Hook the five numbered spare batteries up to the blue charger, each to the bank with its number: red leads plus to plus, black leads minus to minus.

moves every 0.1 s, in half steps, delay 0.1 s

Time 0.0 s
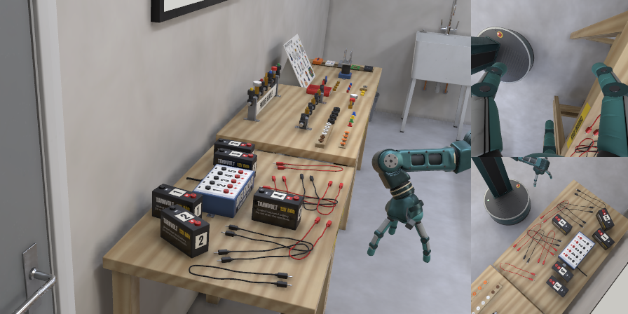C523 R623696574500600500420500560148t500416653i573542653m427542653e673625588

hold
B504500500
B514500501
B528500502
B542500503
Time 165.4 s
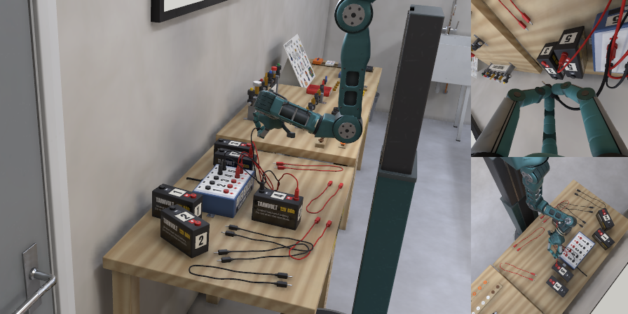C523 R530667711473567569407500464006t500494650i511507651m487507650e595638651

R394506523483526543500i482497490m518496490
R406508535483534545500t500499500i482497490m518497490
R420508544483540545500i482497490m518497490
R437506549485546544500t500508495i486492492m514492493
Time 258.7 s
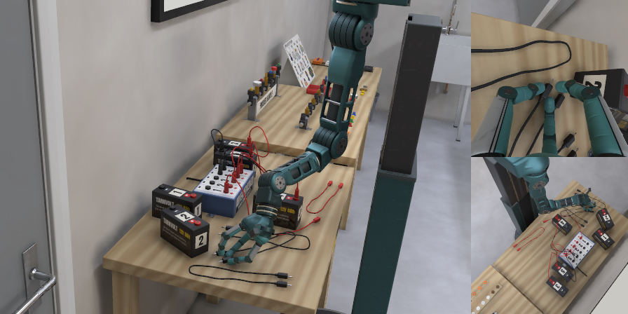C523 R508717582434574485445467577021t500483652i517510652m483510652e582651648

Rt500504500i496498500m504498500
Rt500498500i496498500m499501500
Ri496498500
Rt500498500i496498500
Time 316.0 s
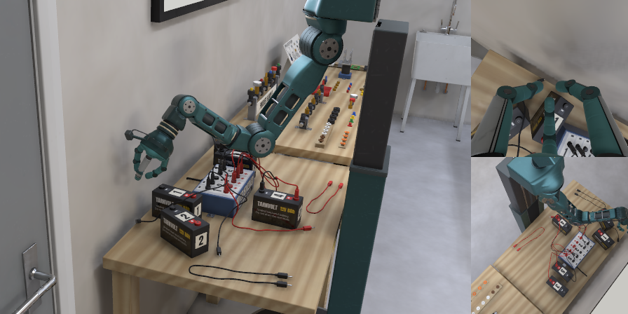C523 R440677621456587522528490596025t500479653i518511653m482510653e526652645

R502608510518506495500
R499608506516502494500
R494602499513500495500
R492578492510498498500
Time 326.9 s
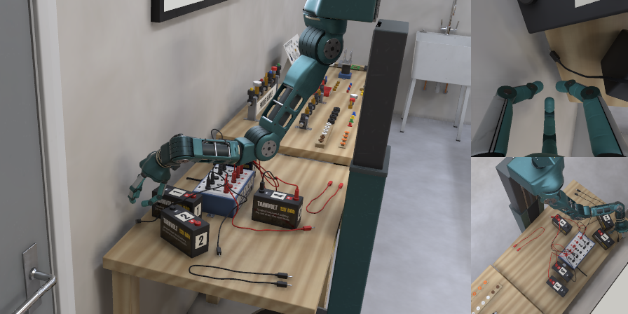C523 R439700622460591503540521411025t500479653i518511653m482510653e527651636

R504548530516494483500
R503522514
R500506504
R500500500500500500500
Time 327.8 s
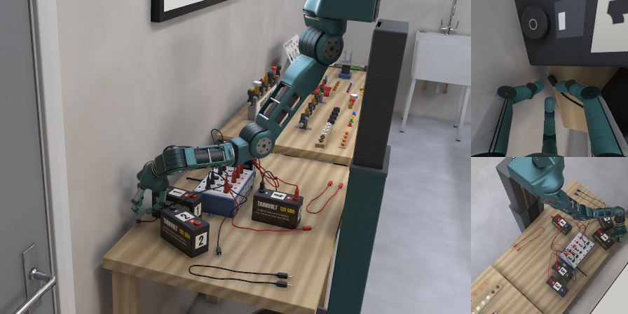C523 R438709626467594511543525413025t500479653i518511653m482510653e522647634

R490546502
R495532502
R497514501
hold
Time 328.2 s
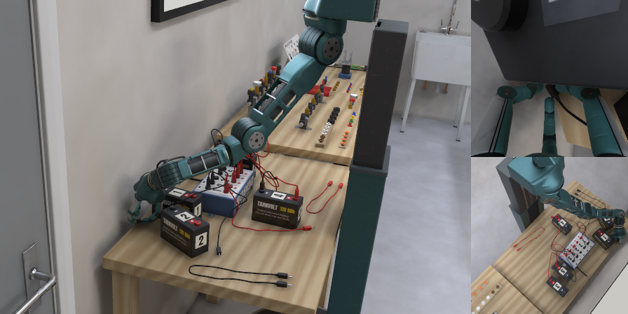C523 R437716627466593513541527413025t500479653i518511653m482510653e518644633

hold
hold
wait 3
R502500501
hold
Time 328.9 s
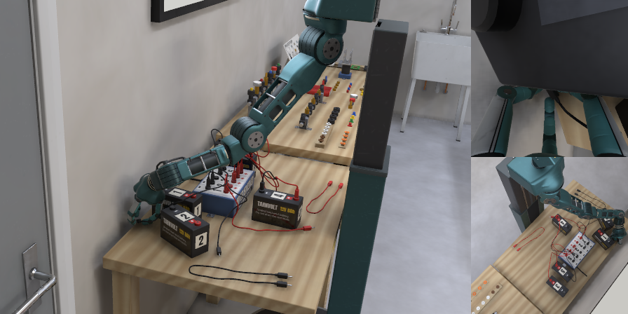C523 R437717627466593512541527413025t500479653i518511653m482510653e518644632

hold
R500498500
hold
Rt500503500i497498500m503498500
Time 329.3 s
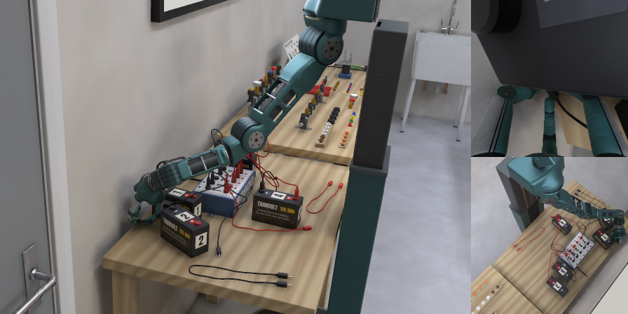C523 R437717627466593512541527413025t500479653i518511653m482510653e518644633

Rt500505500i495497500m505497500
Rt500506500
Rt500506500i495497500m505497500
Rt500505500i495497500m505497500
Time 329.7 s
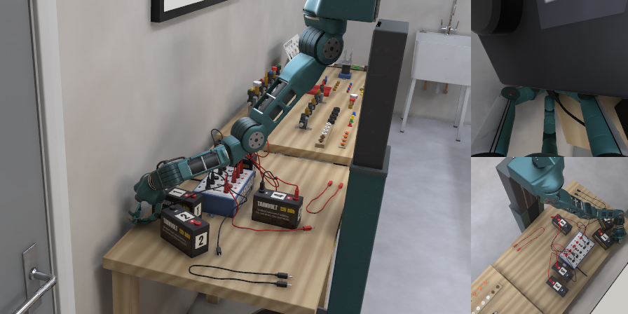C523 R437717627466593512541526413015t500485653i514508653m486508653e518644633

Rt500506499i499499499m501500499
Rt500506500m500500499
Rt500501499i496498498m504498498
Rt500504497i489494495m511494495
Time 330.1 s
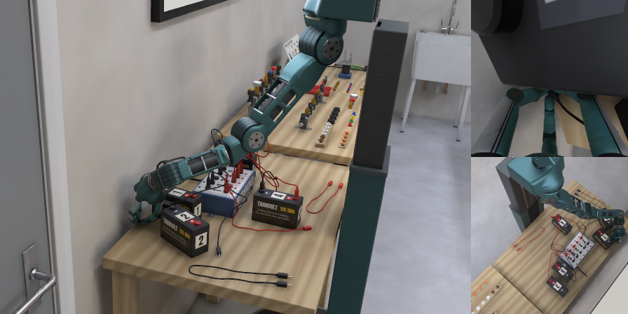C523 R437716627466593512541527413012t500490653i514508653m486508653e518644633

Rt500508494i483490491m517490491
Rt500512494i480489489m519489489
R500494500t500509495m519490489
R500486500t500507496i480489488m519490489
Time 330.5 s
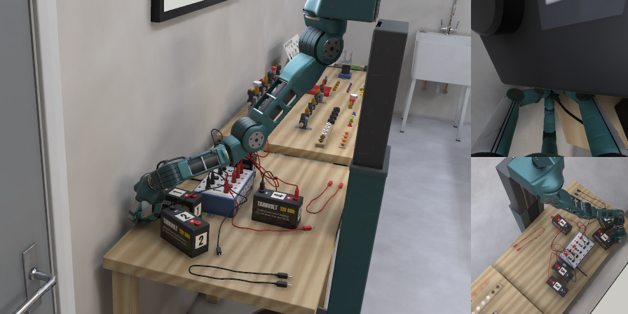C523 R437716627466593513541527413006t500494650i512507653m488507652e518644633

R500476500t500505497i480490488m518490489
R500470500i481490489m518491490
R500472500t500504498i480490488m518491490
R500480500i480490488m518492489
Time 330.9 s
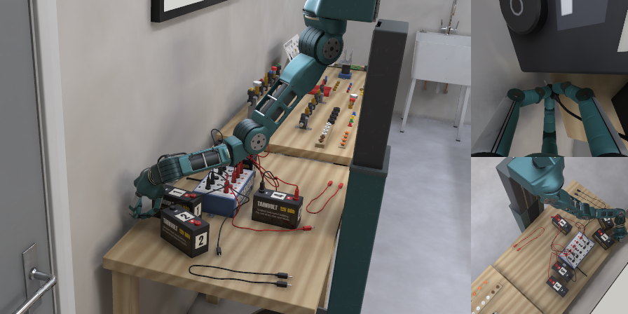C523 R437711627466593512541527413006t500494649i513507653m488507653e520646634

Ri480491488m519492489
R500498500i480491488m519492489
Ri479491488m519492489
Ri479491488m519493489
Ri479491487m519493489
Ri479491487m520493489
R500494500502500501500i479492487m520493489
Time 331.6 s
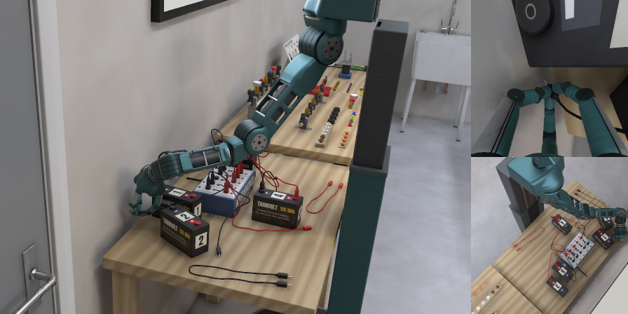C523 R437710627466593512541527413006t500494649i512507653m488507652e521646634

R504474495507500505500t500503499i478492488m520494489
R509450489513500510500i478492488m520494489
R518420488518502519500i478492487m520494489
R524398491517508525500i478492487m520494489
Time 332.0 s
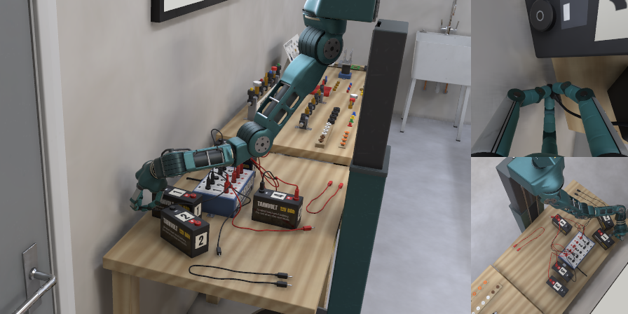C523 R438703625462591518540534415006t500494650i512507653m488507652e523647633

R530390500510520533500i478492487m521494489
R532392507500528539500i478492487m521494489
R527410512487534545500t500503499i478492487m521494489
R520430513476538546500t500502499i477492487m521494489
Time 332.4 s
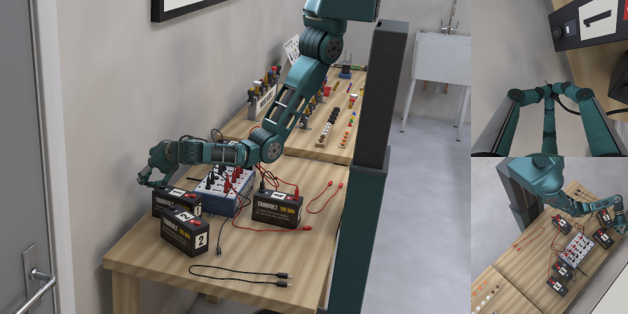C523 R444678626442576529512543411006t500494650i512507653m489507653e532652632

R512456512466538544500i477492487m521494489
R503476508459534543500i477492487m521495489
R497492503456532542500i477492486m521495488
R495500498453530538500i477492486m521495488
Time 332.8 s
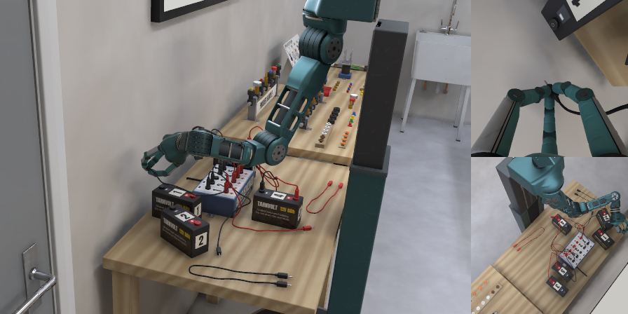C523 R445672628427563526479516403006t500494650i512507653m489507653e535654634

R492504492452530536500i477492486m521495488
R492508492451532533500t500501499i477492486m521495488
R492510492449534532500t500501500i477492486m521495489
R495510491448534530500i476493486m521495489
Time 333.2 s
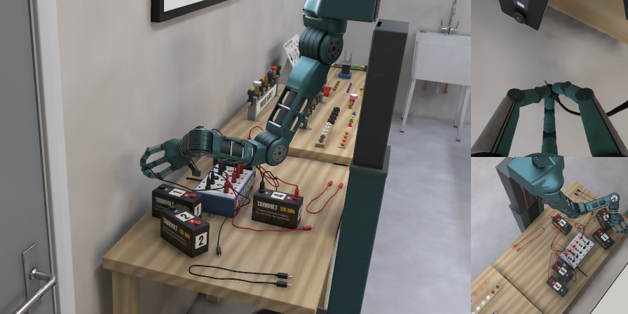C523 R443673626418552523459475412006t500494650i512507653m489507652e535654635

R497510492449536528500i476493486m522495489
R499508493449538526500i476493486m522495489
R499506493452542525500t500508495i481489488m518490489
R500504496452544525500
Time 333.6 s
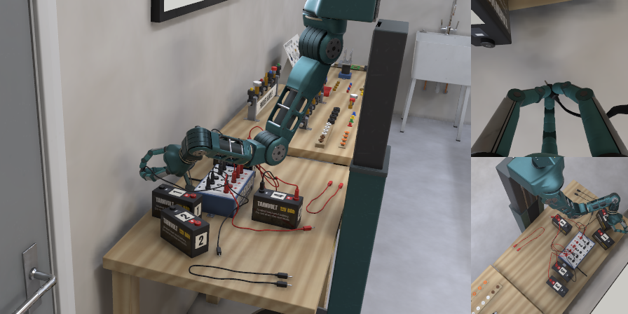C523 R443675625416545529447439441006t500494650i512507653m489507653e534654635

R502502496453546523500
R505500498454546521500
R505496498456548520500
R506492501457550518500
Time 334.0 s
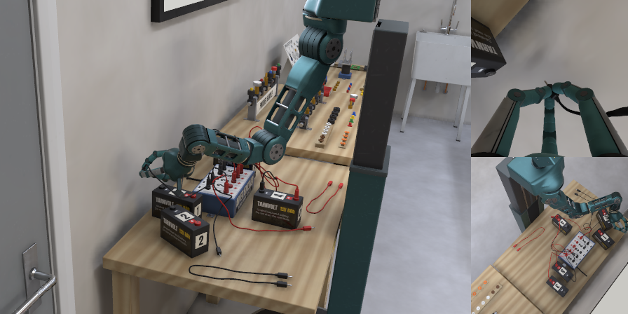C523 R444675624420543542446417483005t500495649i512507653m489507653e532653634

R506486501460554517500
R506482501460556517500
R503476497462558518500
R500466491463562521500
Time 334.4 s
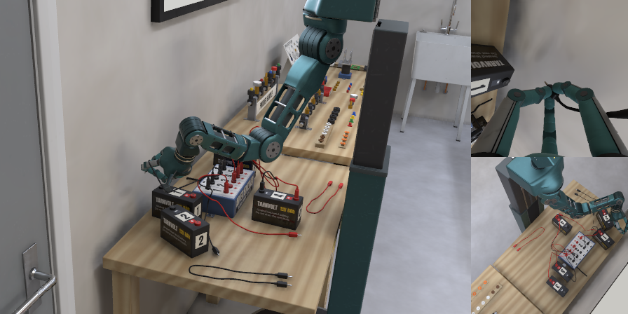C523 R446673628430547554455412518005t500495649i513507653m489506652e530652633

R499460493467568521500
R500460511476568520500t500505498
R499456537486568522500
R500462555497566523500
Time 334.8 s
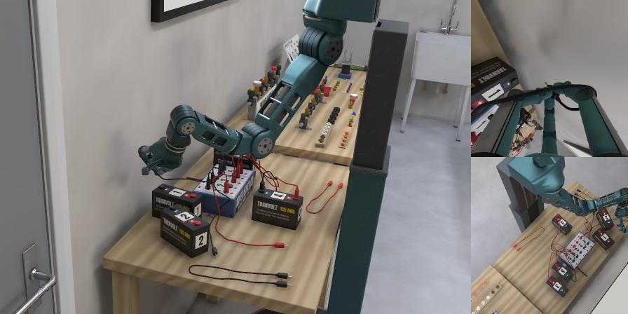C523 R446665627451550571485415550004t500497648i513507653m489506652e524647630

R503506563502554505500
R507552558501542483500
R510584546486534468500
R514588532468530462500
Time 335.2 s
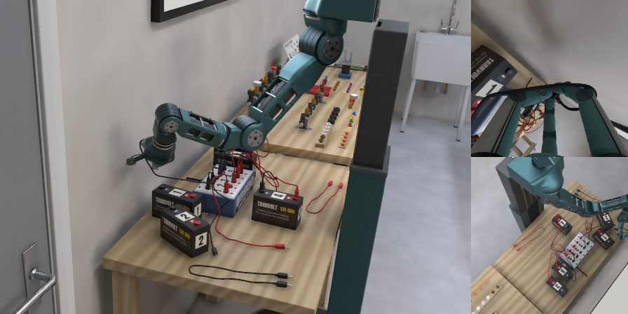C523 R448669640480550584502414552004t500497649i513507653m489506652e517642630

R517574521456526466500
R515554511457522473500
R512536503472512484500
R505522498
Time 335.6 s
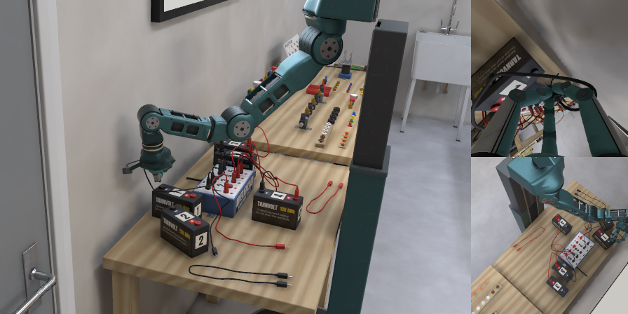C523 R452684643508573568496432573004t500497649i513507653m489506652e509638637

R502512496
hold
hold
hold
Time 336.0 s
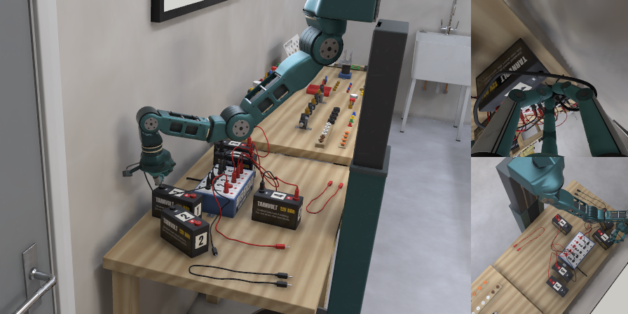C523 R452686643509574567495433574004t500497649i513507653m489506652e508637638

R494506493
R490512487
R492508488
hold
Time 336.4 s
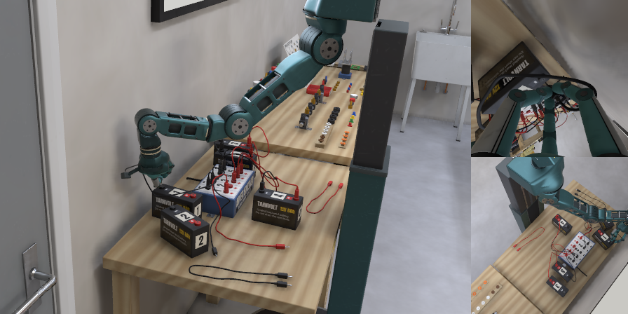C523 R451687641509574567495433574004t500497649i513507653m489506652e507636638

hold
hold
hold
R500500500
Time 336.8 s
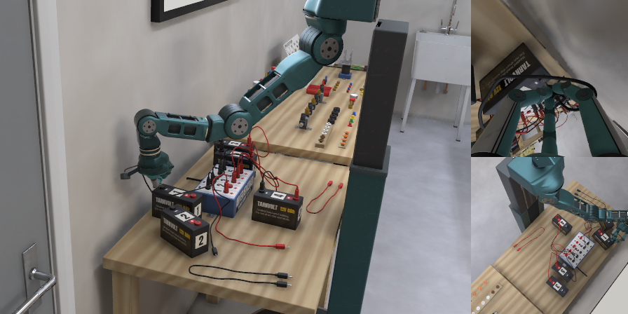C523 R451687641509574567495433574004t500497649i513507653m489506652e507636637

R500498500497504503500
R503494503489508510500
R503490508485512515500
R507490510482512516500
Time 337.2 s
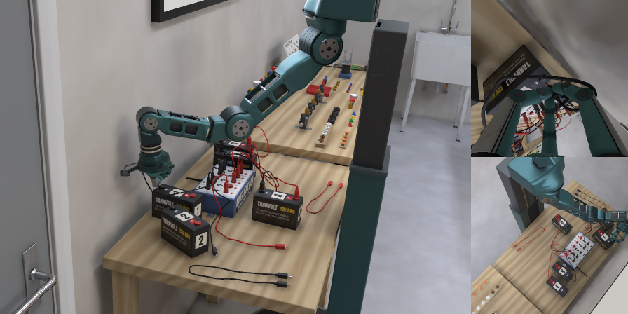C523 R451686641507579561503438579004t500497649i513507653m489506652e510639640

R506492507485510513500
hold
hold
R498500499
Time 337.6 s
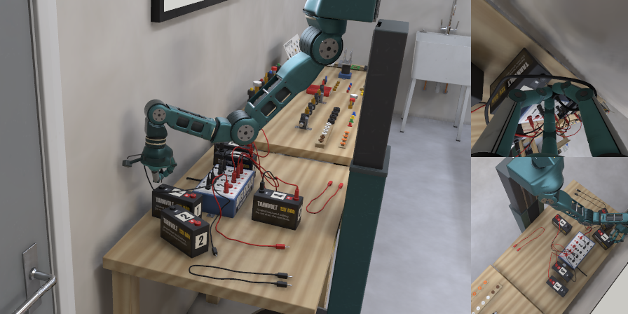C523 R452686642505583556510444582004t500497649i513507653m489506652e512642642

hold
hold
hold
R501508503
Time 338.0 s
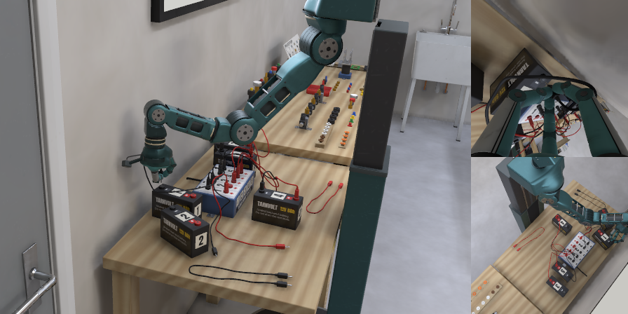C523 R452685642505583556510444582004t500497649i513507653m489506652e512642642

R501520503503500499500
R501528503
R499526502
R499520502
